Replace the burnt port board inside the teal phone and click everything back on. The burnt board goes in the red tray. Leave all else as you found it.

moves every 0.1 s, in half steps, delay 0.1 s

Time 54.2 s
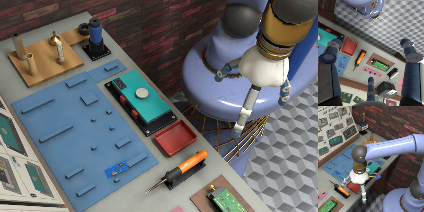C552 R556633357500600500560500420142t500418647i571541647m429541647e570560437

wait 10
R495502503500504500500t500506500i495497500m505497500
R488504507500508500500t500512500i490494500m510494500
R478506512500516500500t500511500i490494500m510494500
R468508517500526500500t500509499i491495499m509495499
R460512523500532500500t500506500i491495500m509495500
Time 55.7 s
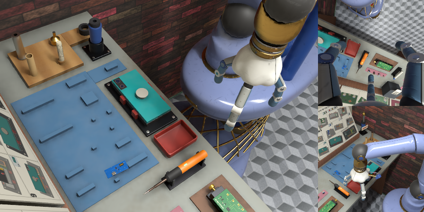C552 R553634359500600500553500415123t500430647i560535647m440535647e570560437

R455514526500536500500t500505500i490495500m510495500
R452514527500538500500t500506500i490494500m510494500
R452514527499538502500t500507500i490494500m510494500
R450514527501536502500t500508500i490494500m510494500
R453514525502536501500t500508500i490494498m510494498
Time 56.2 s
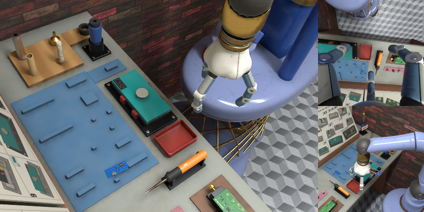C552 R539639367500600500518500402090t500442647i544525647m456525647e570560440

R453516525500538500500t500508500i490494494m510494494
R452514527500538500500t500508500i490494490m510494490
R452514527500538500500t500508500i489494488m511494488
R453516525499538502500t500511494i496498494m504498494
R452516527501536502500t500512490i497498496m503498496
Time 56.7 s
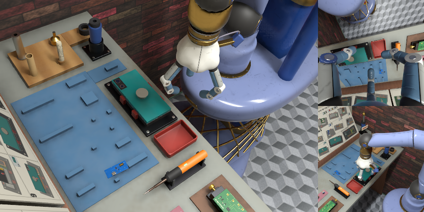C552 R528642373501600500486500401058t500454646i528516635m472516635e569560440

R452516527502536501500t500512488i498499498m502499498
R453518525500538500500t500511494i497498498m503498498
R453520525499538502500t500511499i487492493m513492493
R455522526499538502500t500497501i499500500m501500500
R455522524500536500500t500498497
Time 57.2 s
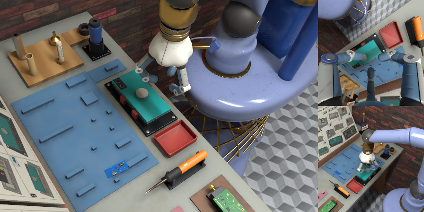C552 R514648381500600500450500413033t500472636i520511630m480511630e566560438

R457526525500536500500t500499497i505503503m495503503
R460530523499536502500i503501501m497501501
R465534521501536502500
R473534515502532501500
R483528509500522500500
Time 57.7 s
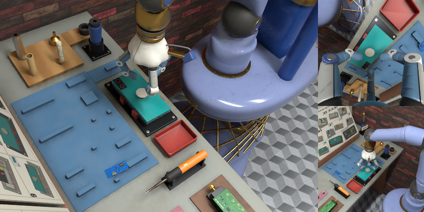C552 R504656387500600500425500434042t500471633i525514632m475514632e561561434

R492522506499514502500
R496520501499508502500
R498518499
R500512500
hold
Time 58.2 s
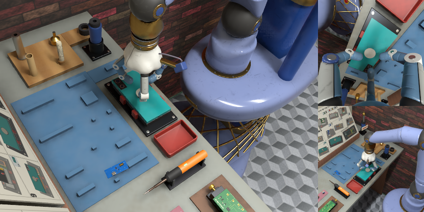C552 R503661387500600500420500440043t500471633i525514633m475514633e559562432

hold
hold
R502508501
R504516501
R506524500
R506526502
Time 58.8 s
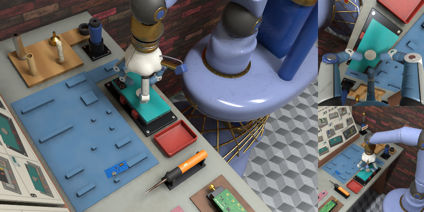C552 R503663387500600500420500440043t500471633i525514633m475514633e559562432

R502522501
R500516500
R500508500
hold
hold
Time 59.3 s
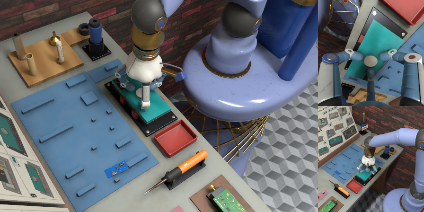C552 R504668387500600500420500439043t500471633i525514633m475514633e558562430

Rt500504500i498499500m502499500
Rt500510500i493496500m507496500
Rt500512500i490494500m510494500
Rt500510500i489494500m511494500
Rt500497499i497499500m503499500
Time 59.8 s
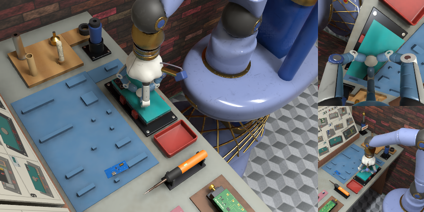C552 R504668388500600500420500440026t500480634i519510633m481510633e558562430

Rt500499497i498499497m502499497
Rt500500497i497499496m503499496
Rt500502498i498499497m502499497
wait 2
R500498500t500503500i497498499m504498499
R500496500m503498499
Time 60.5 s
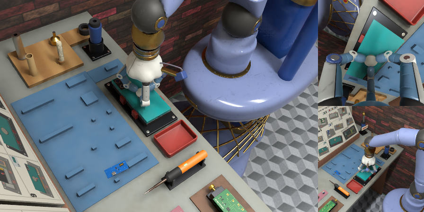C552 R504668388500600500420500440025t500479632i518510631m482510631e558562430

R500496500
R500496500i496498499m504497499
R500494500t500503499i496497498m504497498
R500494500
R500492500
hold
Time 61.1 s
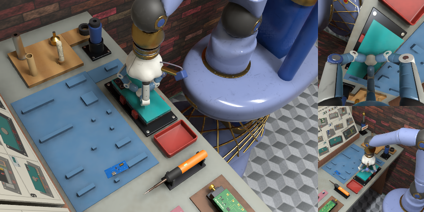C552 R504668388500600500420500439024t500479633i517510633m482510633e558562431

R500490500t500504498i495497497m505496497
R500496500
R500496500
R500496500
R500496500
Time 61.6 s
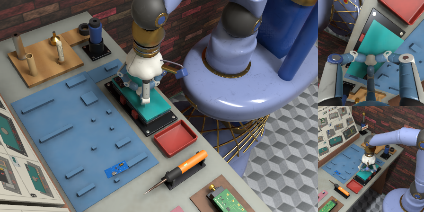C552 R504666387500600500420500439024t500479633i517509633m482509633e558562431

R500496500
R500494500
R500494500
R500494500
R500494500i496496497
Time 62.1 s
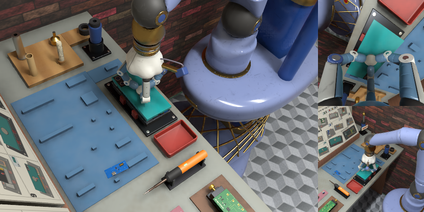C552 R504665387500600500420500439024t500479633i517509633m482509633e559562432

R500490500
R499488502
hold
R500498500
hold
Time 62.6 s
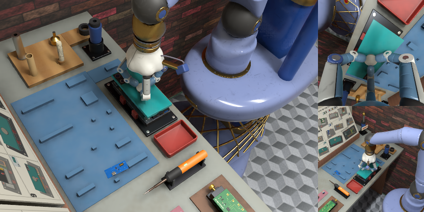C552 R504663388500600500420500440024t500479633i517509633m483509633e560562433

hold
R495500494
R490500484
R479500471
R471500458501498498500
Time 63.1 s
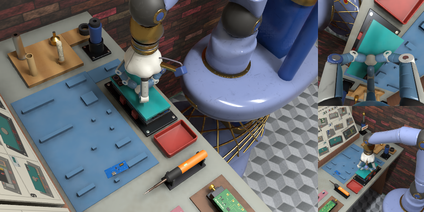C552 R502663385500600500420500439024t500479633i517509633m483509633e558562431

R459500442
R452502429
R452510429500502500500
R458522437500502500500
R470534455500500500500
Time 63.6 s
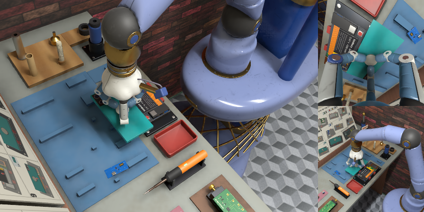C552 R490665367502600502420502439024t500479633i517509633m483509633e545569415

R481540473
R491534489
R497524497
R500516500
R500512500
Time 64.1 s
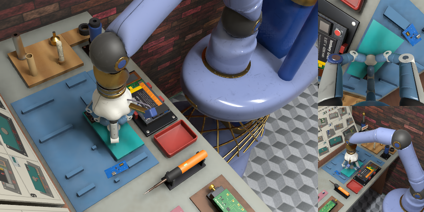C552 R487673364501600502421502439024t500479633i517509633m483509633e541573410

R500506500
Rt500503499i497497498m503497498
Rt500501500i499499500m501499500
Rt500499500i501500500m499500500
Ri501501500m499501500
Rt500498500i502501500m498501500
Rt500497500i503502500m497502500
Rt500494500i506504500m494504500
Rt500495500i504503500
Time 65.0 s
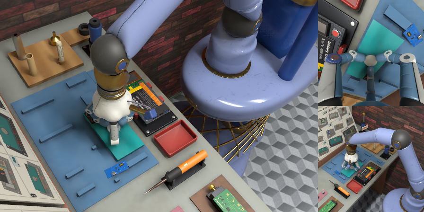C552 R487674364501600502421502439030t500476633i520510632m480510632e541573410

Rt500498500m497502500
hold
hold
hold
R499490502i500501500
R503480503t500498500i502502500m499501500
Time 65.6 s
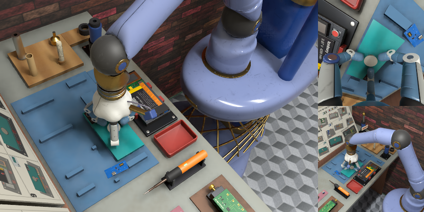C552 R488674364501600502421502439038t500473633i523513632m476513632e541573410

R513464506
R528456512
R553462526
R575476537
R587488543500500500500
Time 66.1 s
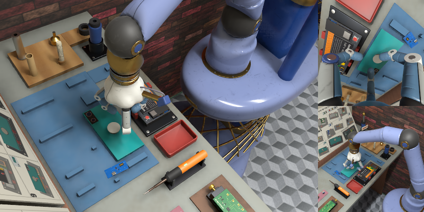C552 R498664369501600501421501439041t500471633i525515632m475514632e550566419

R591498546498500499500
R580504539
R564508532500500500500
R540514518
R522514511
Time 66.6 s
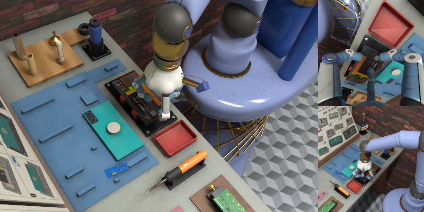C552 R516665378500600500421499439042t500471633i525515632m475514632e561562431

R507510504
hold
R500500500
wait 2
R499504498
R497510497
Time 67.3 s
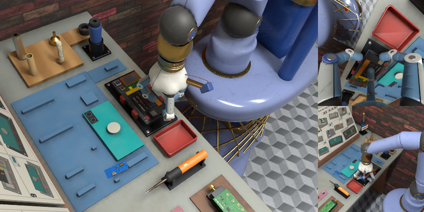C552 R518667379500600500421500439042t500471633i525515632m475514632e562562431

R497514497
R496514499
R498512499
R498510499
hold
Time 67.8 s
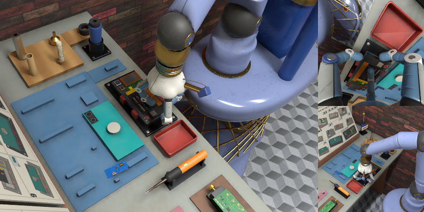C552 R517670378500600500421500439042t500471633i525515632m475514632e560562429

hold
Rt500504500i498499500m502499501
Rt500510500i493496500m507496500
Rt500513500i490494500m510495500
Rt500510500i490494500m510494500
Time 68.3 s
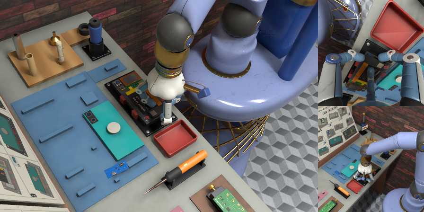C552 R517671378500600500421500439031t500477633i521512632m479512632e560562429

Rt500497499i493496500
Rt500498497i500500498m500500498
Rt500501497i498500497m502500497
Rt500502499
Rt500504499i496499498m505499498
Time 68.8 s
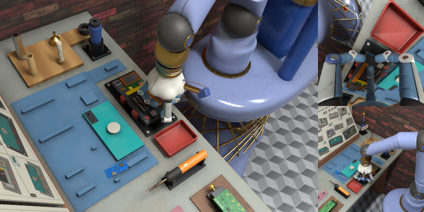C552 R517671378500600500421500439023t500478631i517509632m483508632e560562429

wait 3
R500498500
hold
R498496499
R498494499
R498492499
R500488500t500503499i495498497
R500490500i495498498m504498498
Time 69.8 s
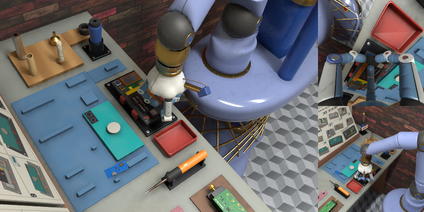C552 R517669378500600500421500439023t500479632i517509632m484509632e561562430

R500490500
R500490500
R500492500
hold
hold
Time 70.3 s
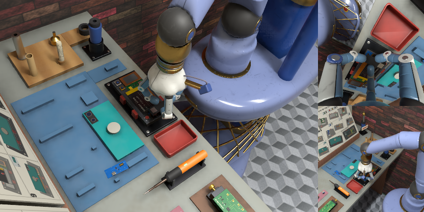C552 R517667378500600500421500439023t500479632i517509632m484509632e561562431

hold
R495496496
R486490492
R468490482
R448494472
R428498462
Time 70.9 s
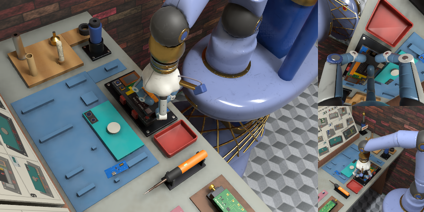C552 R512666375500600500421500439023t500479632i517509632m484509632e559562429

R416500454500500500500
R409500450501500498500
R407500449
R404502450
R407502449
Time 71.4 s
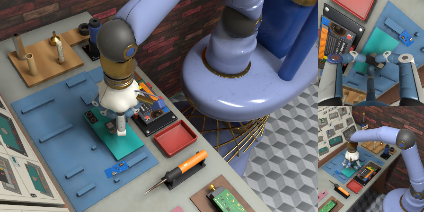C552 R489665363502600501421503439023t500479632i517509632m484509632e544570414

R410508452
R419516457500500500500
R441532468
R463544478
R482540490
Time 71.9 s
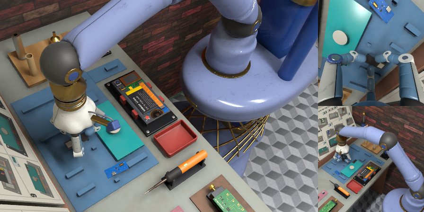C552 R468672352503600502421504439023t500479632i516509632m484509632e527587400

R493530496
R501520498
R500514500
R500508500
Rt500502499i496499498m503499498
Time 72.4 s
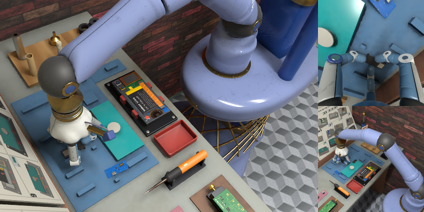C552 R467677351502600502421503439023t500479632i516509632m484509632e525589399

R500504500t500501500i499500500m501499500
Rt500499500i501500500m499500500
Rt500498500i501501500m499501500
Rt500497500i502501500m498501500
Ri503502501m497502501
Ri503502501m497502501
hold
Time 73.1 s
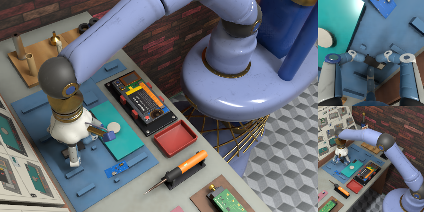C552 R467677351502600502421503439029t500476632i520511632m481510632e525589399

Ri502501500m498501500
Ri501501500m499501500
Rt500500501m499501500
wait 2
R500490500
R501478502t500503500i498499500m503499500
R510460509t500502499i498499499m502499499
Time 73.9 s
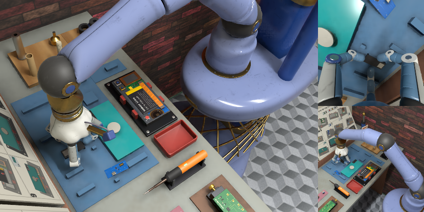C552 R467675351502600502421503439031t500477633i521512632m479512632e526588399

R520450518499500502500t500504498i495498498m505498498
R538454532497500503500t500499500i499500500m501500500
R556468550497500503500t500501499i498499499m502499499
R571482563499500504500t500500501i500500501m500500501
R579492572499500504500t500501500i499499500m501499500
